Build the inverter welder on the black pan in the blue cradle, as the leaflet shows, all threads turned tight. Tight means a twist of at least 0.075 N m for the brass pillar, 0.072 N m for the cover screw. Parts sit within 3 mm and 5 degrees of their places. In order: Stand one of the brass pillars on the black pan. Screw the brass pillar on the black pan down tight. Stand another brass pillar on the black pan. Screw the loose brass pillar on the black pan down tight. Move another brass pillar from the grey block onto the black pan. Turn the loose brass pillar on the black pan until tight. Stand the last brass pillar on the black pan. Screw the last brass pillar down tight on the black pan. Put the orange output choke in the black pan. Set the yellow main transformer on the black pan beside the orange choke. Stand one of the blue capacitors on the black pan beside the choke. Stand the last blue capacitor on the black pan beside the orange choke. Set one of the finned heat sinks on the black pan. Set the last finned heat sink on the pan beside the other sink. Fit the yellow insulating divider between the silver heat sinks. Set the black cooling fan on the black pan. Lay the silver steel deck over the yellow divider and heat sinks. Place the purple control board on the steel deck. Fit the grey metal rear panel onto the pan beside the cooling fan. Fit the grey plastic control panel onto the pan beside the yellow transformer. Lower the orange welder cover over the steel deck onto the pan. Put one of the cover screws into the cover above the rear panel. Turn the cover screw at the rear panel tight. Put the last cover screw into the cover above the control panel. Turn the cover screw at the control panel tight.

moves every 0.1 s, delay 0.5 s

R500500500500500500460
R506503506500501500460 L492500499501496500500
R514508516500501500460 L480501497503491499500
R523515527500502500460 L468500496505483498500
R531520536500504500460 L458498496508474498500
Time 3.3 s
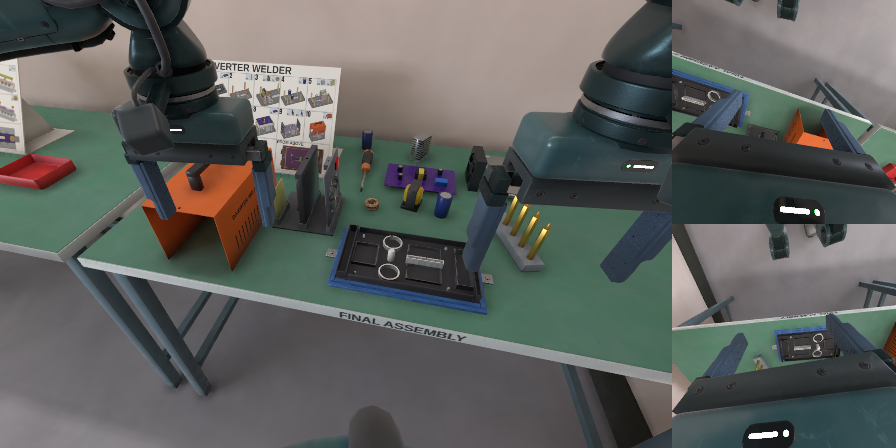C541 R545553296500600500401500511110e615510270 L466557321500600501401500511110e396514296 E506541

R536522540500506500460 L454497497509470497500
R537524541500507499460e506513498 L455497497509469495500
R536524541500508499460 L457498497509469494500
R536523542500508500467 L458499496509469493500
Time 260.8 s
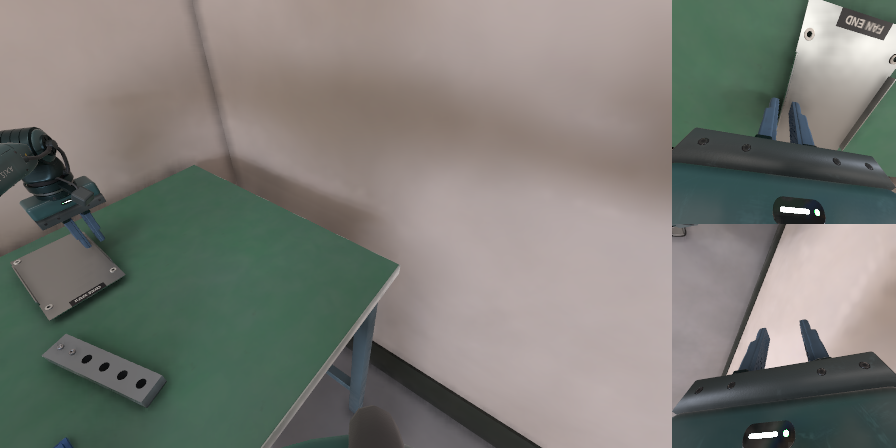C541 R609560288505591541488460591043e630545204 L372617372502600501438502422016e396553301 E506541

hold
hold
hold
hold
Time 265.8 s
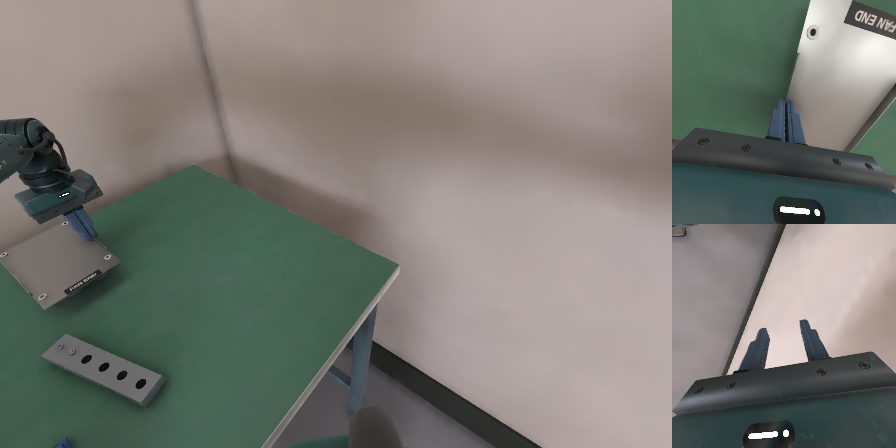C541 R609560288505591541488460591043e630545204 L373609371500600500445500416002e392550298 E506541

L519483452498469500500
L517489453498471499500
L513495462499478499500
L508499474499485500500
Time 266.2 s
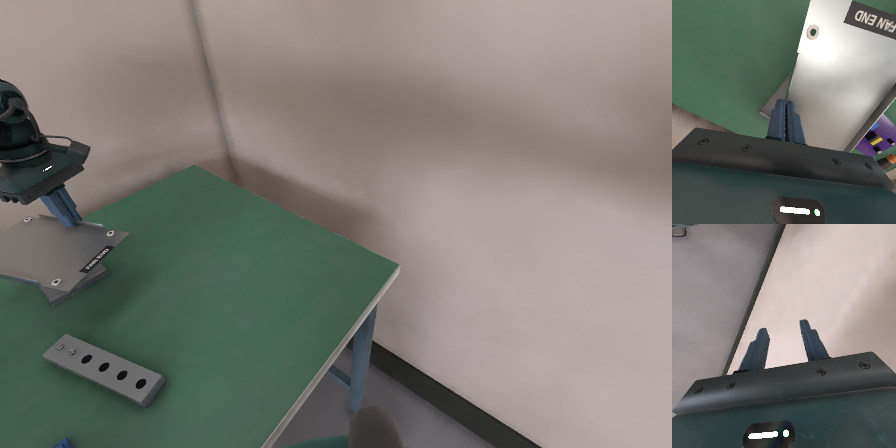C541 R609560288505591541488460591043e630545204 L381590358500600500490500401002e377544281 E506541

L504501486498492499500
hold
hold
L500499500500500500500
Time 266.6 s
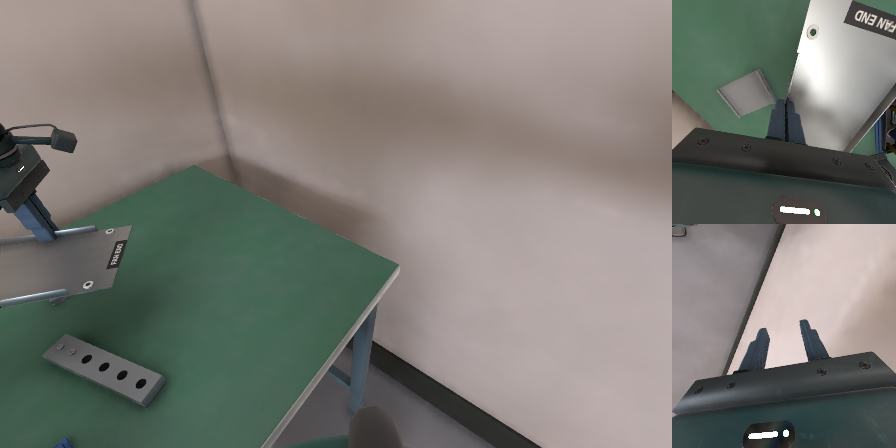C541 R609560288505591541488460591043e630545204 L389583338500600499534499406002e369542265 E506541

hold
B499500501
B495496507
B486489519
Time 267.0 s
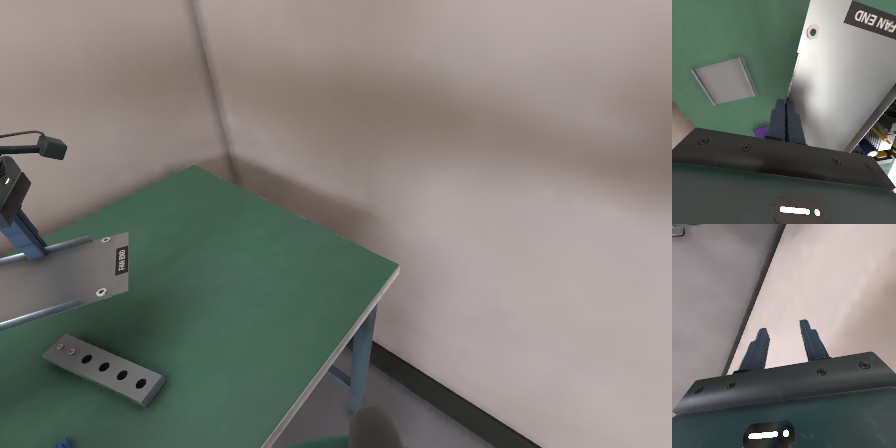C541 R609560288505591541488460591043e630545204 L390583333501600498544498410002e369541263 E506541

B475480533
B467474544
B461469552
B459467556
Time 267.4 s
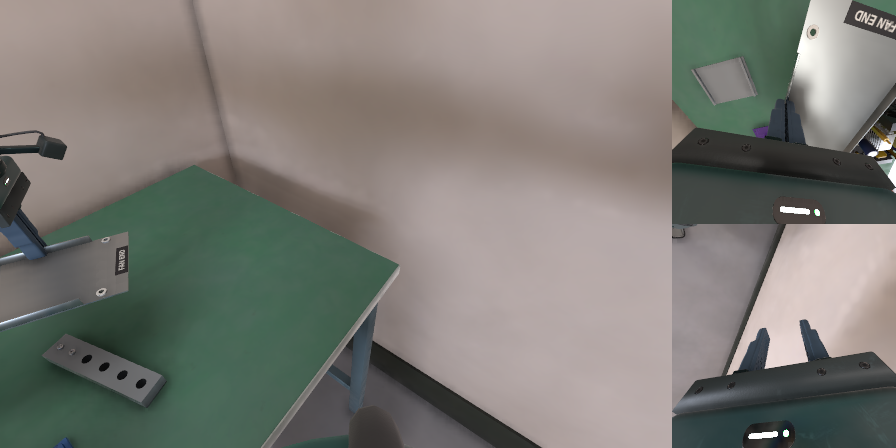C541 R609560288505591541488460591043e631545204 L390583333500600498544498410002e369541261 E506541

B459466556
L501499500 B462468552
B467473546
B473479537
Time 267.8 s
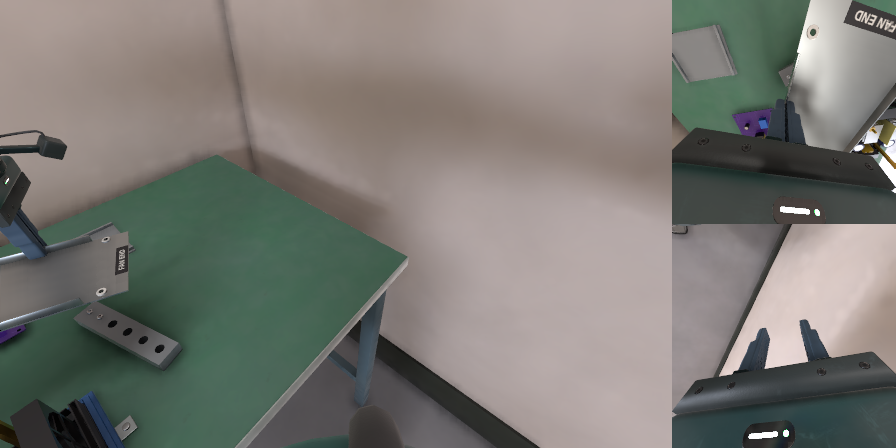C541 R609560288505591541488460591043e632545204 L390583333500600498544498410002e369541257 E506541

B482486524
B493494510
hold
hold
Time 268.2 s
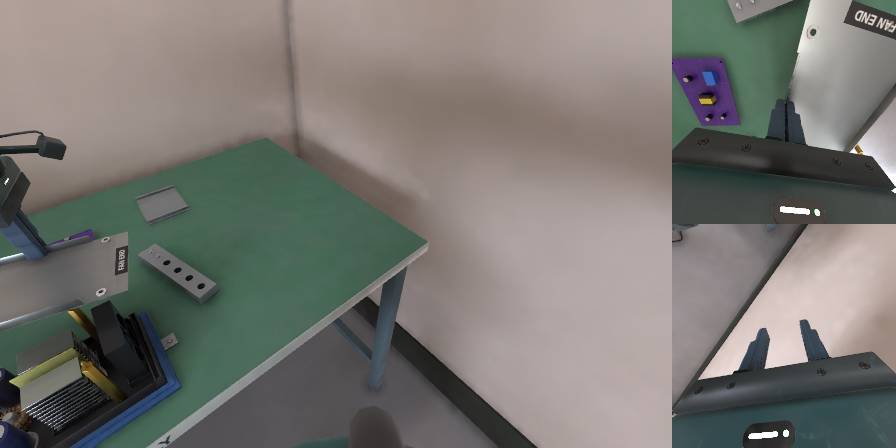C541 R609560288505591541488460591043e632545204 L390583333500600499544499410002e369541259 E506541

hold
hold
hold
hold
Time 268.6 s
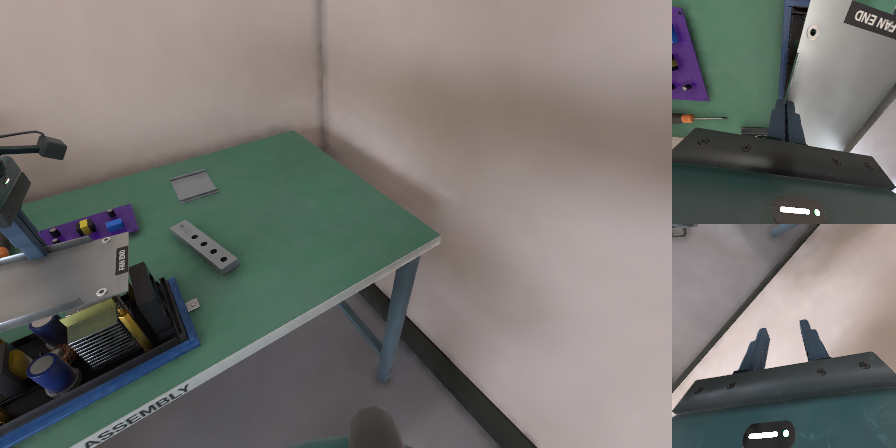C541 R609560288505591541488460591043e630545204 L390583333500600499544499410002e368541263 E506541

L500502489500494500500
L501505480500488500500
L500509482500489499500
L499512490499494499500
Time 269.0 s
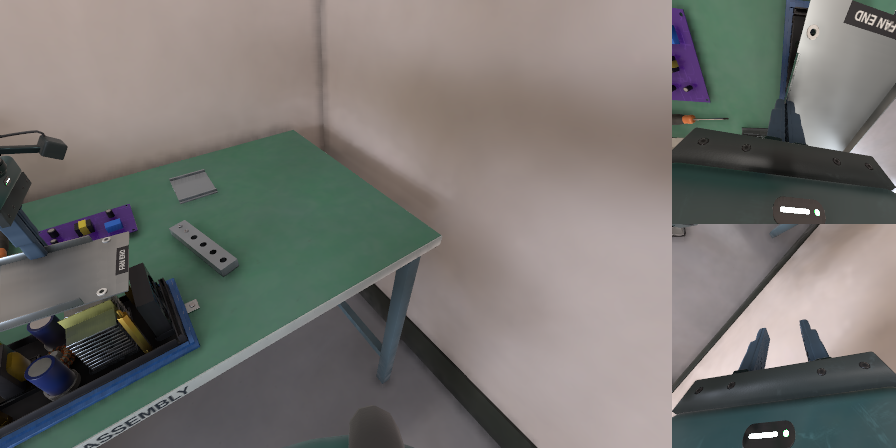C541 R609560288505591541488460591043e630545204 L390583333500600498544498410002e368541263 E506541

L499508496
hold
hold
hold
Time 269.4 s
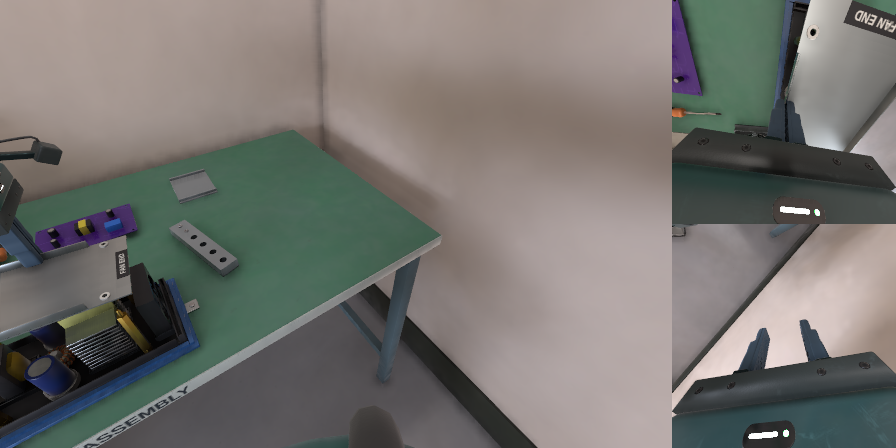C541 R609560288505591541488460591043e630545204 L390585328500600499553499415002e367540257 E506541

hold
hold
L500499501500500500500
hold
hold
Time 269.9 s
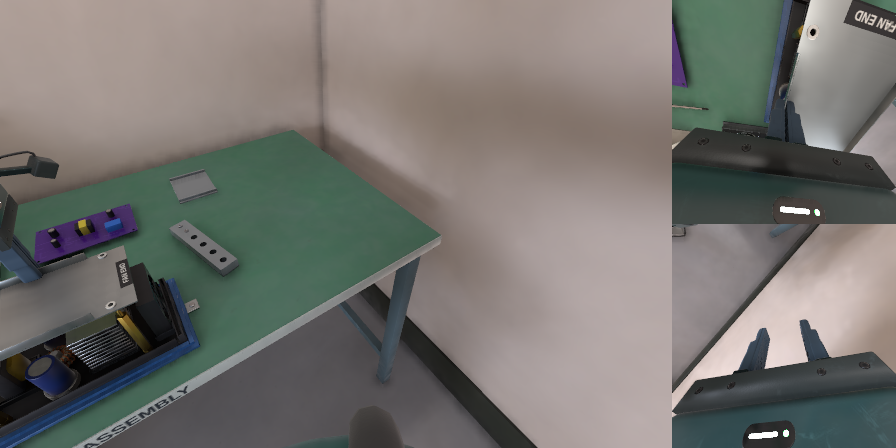C541 R609560288505591541488460591043e630545204 L390588326501600498556498417002e367540255 E506541

hold
E507499
E529494
E561488
E595482
E621477
E636474
E637474
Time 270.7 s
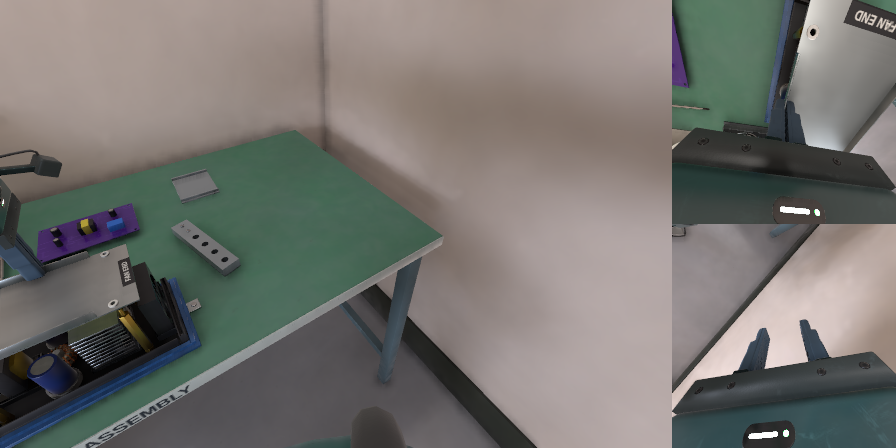C541 R611560284506591541491460591043e629545199 L393588330501600499553499415002e368540260 E508540

E625476
E599481
E564488
hold
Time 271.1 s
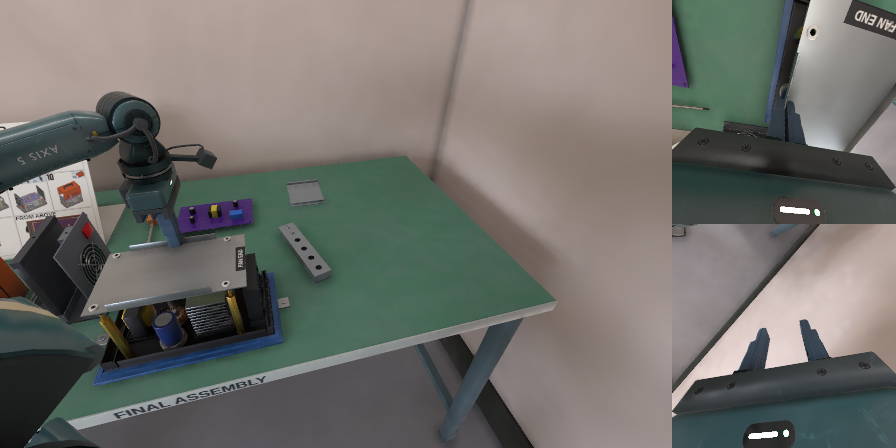C535 R623562227524591534533460585043e602547143 L450590366500600498509498400002e396542315 E535535

hold
hold
hold
hold
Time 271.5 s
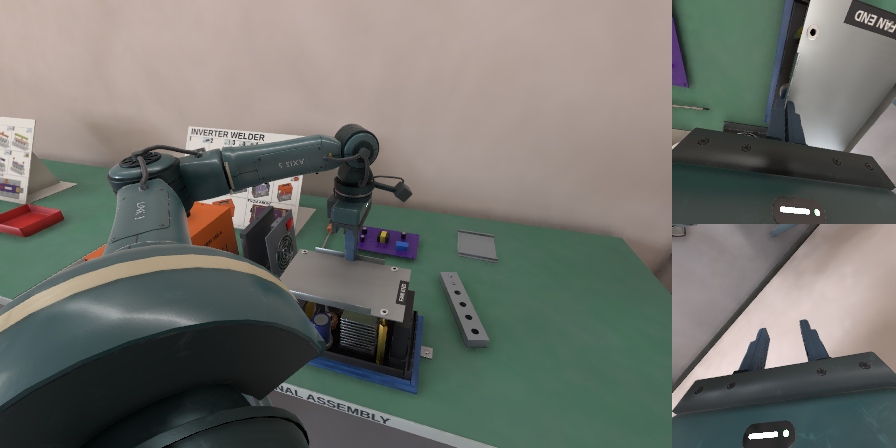C530 R609564170537591519568460561043e552549105 L518592373499600499463498407002e447544352 E562530

hold
L500505501
L501509502
L501510502
L501509500
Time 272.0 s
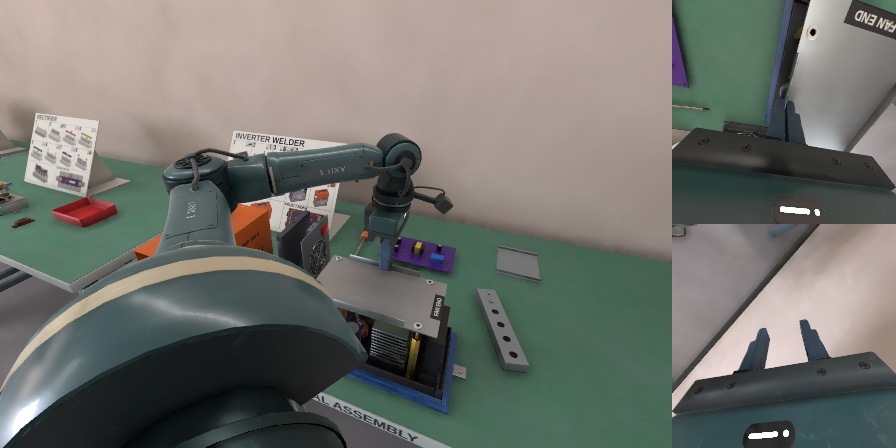C530 R607564165538591517571460558043e546550103 L525592372499600499459498409002e452544354 E564530

L500510500
L500509500
L500505500
hold
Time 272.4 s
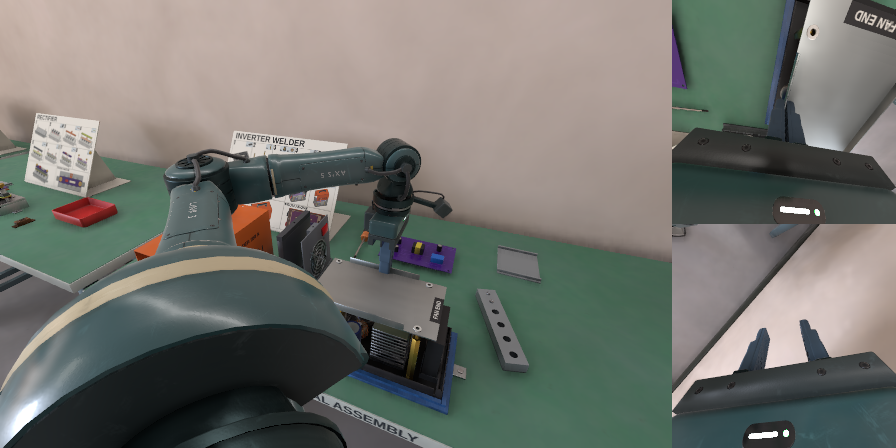C530 R607564165538591517571460558043e546550102 L525595372499600499459498409002e453545354 E564530

hold
L499502499500500500510
L499502499500500500508
L500501500
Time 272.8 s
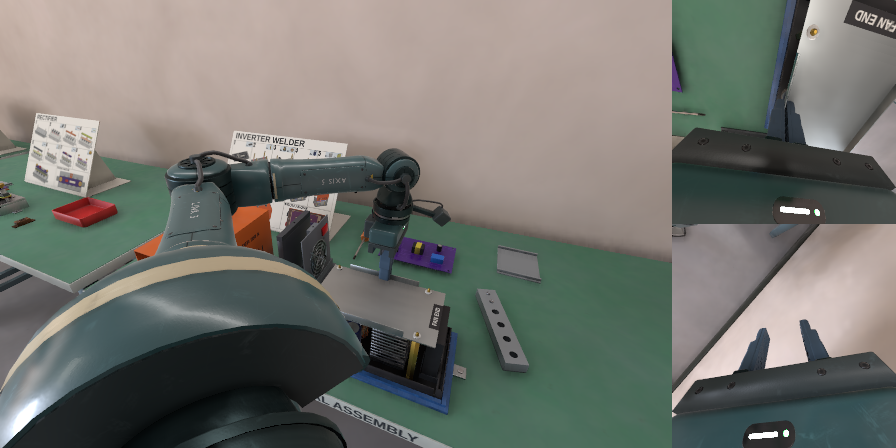C530 R607564165538591517571460557043e546550103 L525598373500600499459499409002e453545354 E564530

hold
L500495500
L500487500
L500481500
L501479501
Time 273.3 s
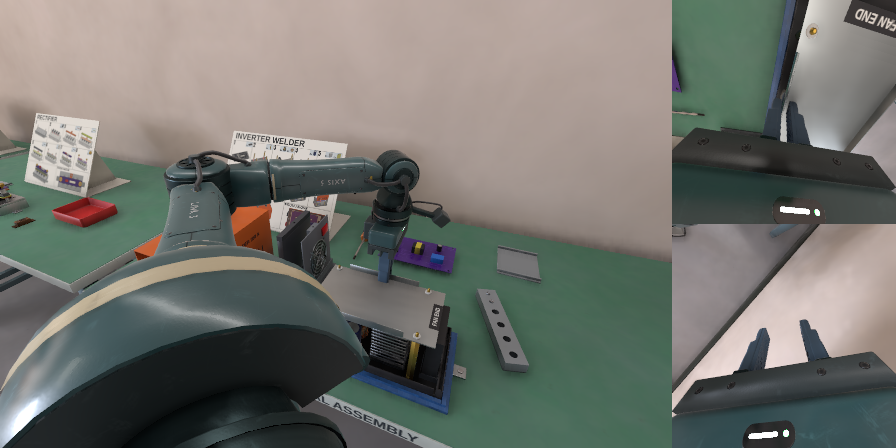C530 R607564165538591517571460557043e546550103 L525599372500600499459499409009e452545354 E564530

L500484501
L500493500
hold
hold
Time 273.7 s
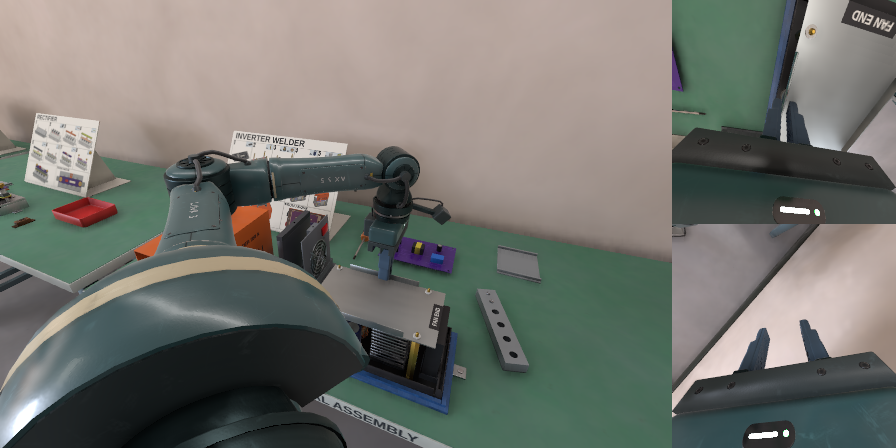C530 R607564165538591517571460557043e546550103 L525595372500600499459499409009e453544354 E564530

L506499502500504500535
L511499504500507499500
L509499504500506499500
L503499502500502500500
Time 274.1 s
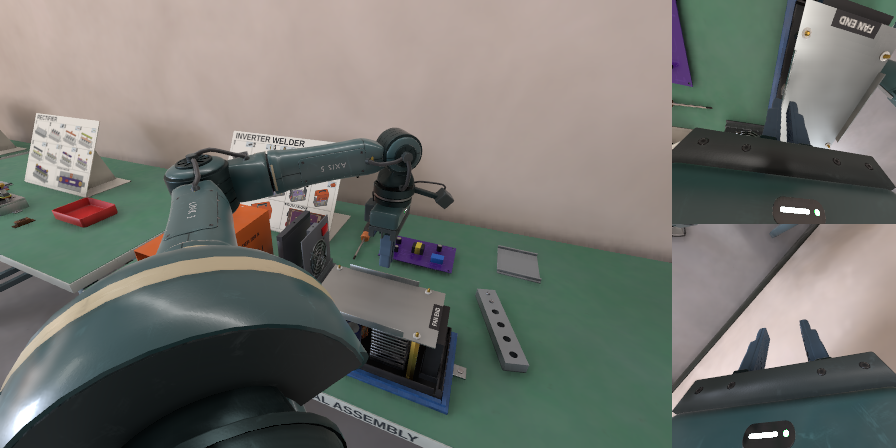C530 R607564165538591517571460557043e546550103 L525590373500600499459499409009e453544355 E564530

hold
hold
hold
hold
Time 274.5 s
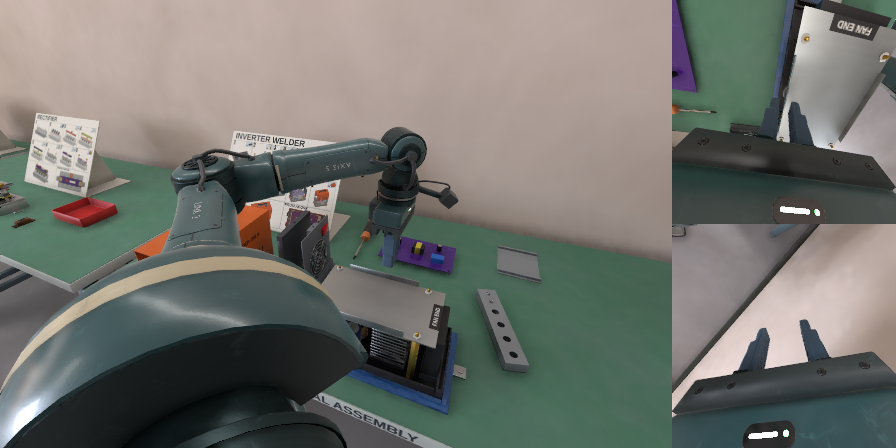C530 R607564165538591517571460557043e546550103 L528590373500600499453499412024e456545356 E564530

B500502500
B500506500
B500511500
B500517500
B500523500
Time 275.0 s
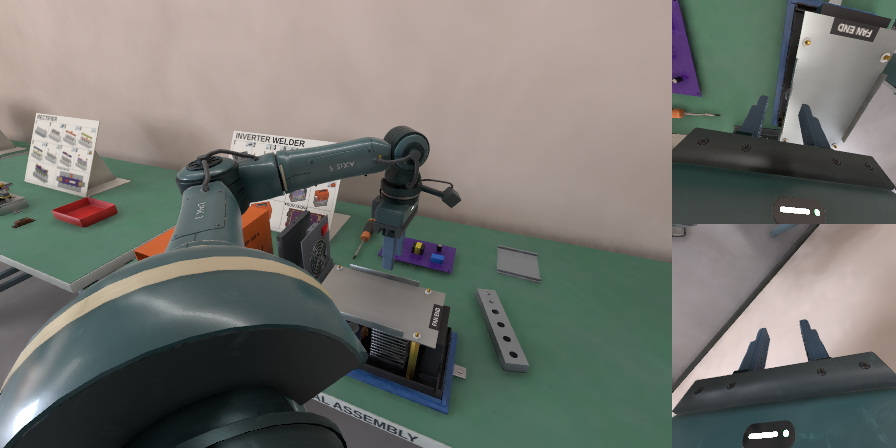C530 R607564165538591517571460557043e546550103 L528589374500600499453499412044e456545356 E564530

B499528500
B499531501
B499533501
B499534500
